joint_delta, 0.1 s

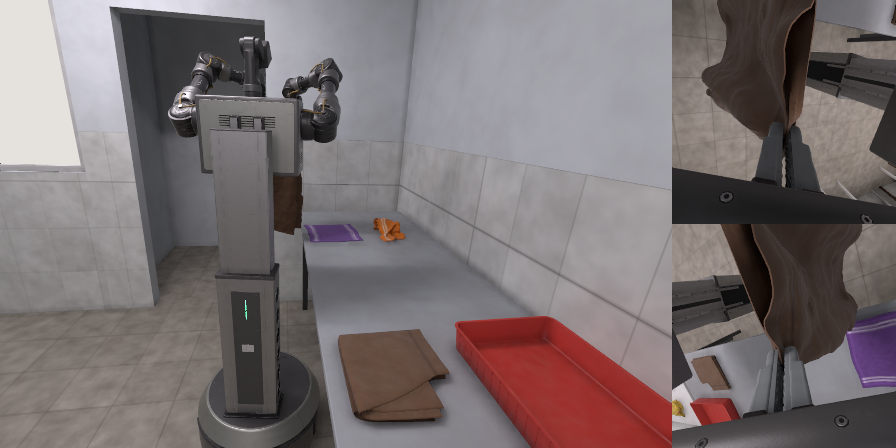R joints 128 5 -123 87 -63 65 -100, 465 -71 539, -42 8 -90, 91 2 -42, 4. L joints 129 6 -120 86 -69 65 77, 464 78 556, -42 -9 -90, -91 1 42, 5. Torso joints 939. Base. Camera -1205 -305 638, 95 -1 -30, 0 -100 4

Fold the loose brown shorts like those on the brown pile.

R500503499503500499498496 L501494498495499504499495 B496500528
